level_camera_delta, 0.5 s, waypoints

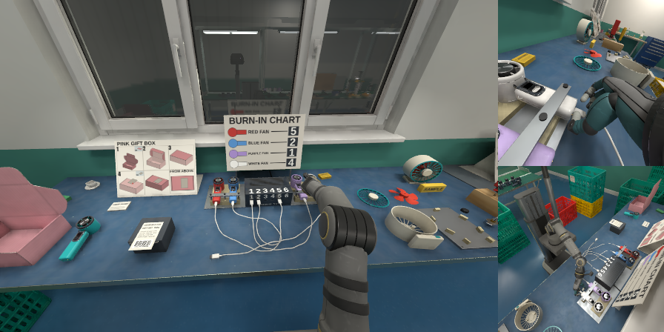R 355 564 609, 3 87 49, 100 -3 -2, 13, tips 14 22 90, 14 58 91, 6 36 62. Base. Camera 618, 0 53 85, 100 0 0

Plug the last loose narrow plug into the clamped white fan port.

R502461468500500500499t500500500i500500500m500500500 B500500500
